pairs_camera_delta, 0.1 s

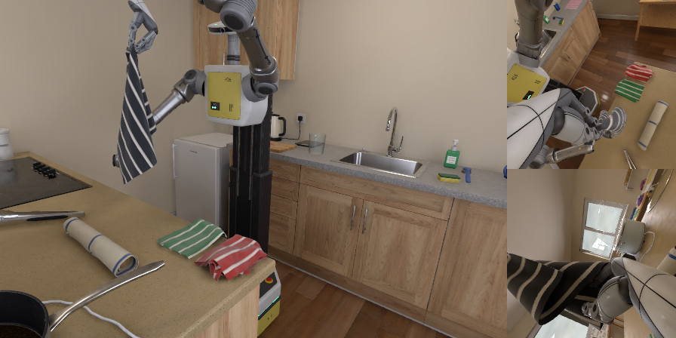R -387 -72 1030, 74 -22 -64, -61 20 -77, 10, tips 17 38 134, 24 64 135, 6 65 135, -11 64 132. L -378 -379 944, -48 88 3, -75 -39 -53, 0, tips 18 -45 135, 27 -55 136, 7 -55 136, -11 -52 132. Base. Camera 1400, 4 -96 -28

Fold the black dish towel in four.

R: grip=+3 thumb thumb_x=+0 thumb_y=-2 thumb_z=+1 index index_x=+0 index_y=+1 index_z=+1 middle middle_x=+0 middle_y=+1 middle_z=+1 ring ring_x=+0 ring_y=+2 ring_z=+0 | L: position x=+0 y=+0 z=+0 thumb thumb_x=+2 thumb_y=-18 thumb_z=-6 index index_x=-4 index_y=+11 index_z=-5 middle middle_x=+0 middle_y=+6 middle_z=-3 | base forward=+0 left=+0 turn_left=+0.0
